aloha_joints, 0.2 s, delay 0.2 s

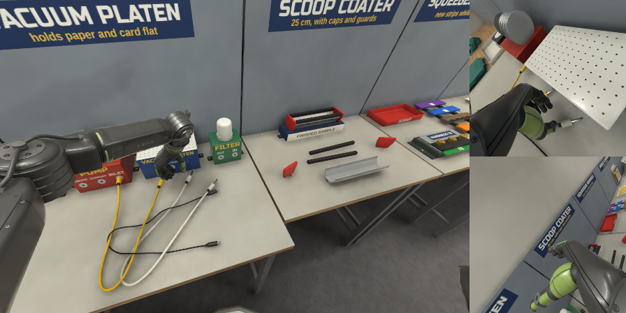R joints 111 52 -55 116 -128 92 -42, 499 -210 1430, 80 56 -19, 57 -82 -3, 96, tips 15 -12 123, 21 106 124, 4 106 125, -13 107 122, -28 104 102. L joints 88 17 -103 67 -107 90 -47, 586 137 891, 1 -23 -97, -19 -96 22, 25, tips 15 -27 125, 21 -67 126, 4 -67 125, -12 -68 122, -28 -70 109. Torso joints 428. Base. Camera 106 -12 1402, 71 -9 -69, -13 -99 0
[1.535, 0.289, -1.799, 1.166, -1.860, 1.579, -0.828, 0.26, 0.015, -0.027, 0.125, 0.021, -0.067, 0.126, 0.004, -0.067, 0.125, -0.012, -0.068, 0.122, -0.028, -0.070, 0.109, 1.937, 0.900, -0.961, 2.018, -2.237, 1.605, -0.736, 1.00, 0.015, -0.012, 0.123, 0.021, 0.106, 0.124, 0.004, 0.106, 0.125, -0.013, 0.107, 0.122, -0.028, 0.104, 0.102, 0.428, 0.000, 0.000, 0.000]

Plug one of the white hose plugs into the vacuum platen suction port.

[1.549, 0.181, -1.883, 1.146, -1.938, 1.616, -0.930, 0.26, 0.015, -0.027, 0.125, 0.021, -0.067, 0.126, 0.004, -0.068, 0.126, -0.012, -0.068, 0.122, -0.028, -0.070, 0.109, 1.937, 0.899, -0.961, 2.018, -2.237, 1.606, -0.735, 1.00, 0.015, -0.012, 0.123, 0.021, 0.106, 0.124, 0.004, 0.106, 0.125, -0.013, 0.107, 0.122, -0.028, 0.104, 0.102, 0.428, 0.000, 0.000, 0.000]
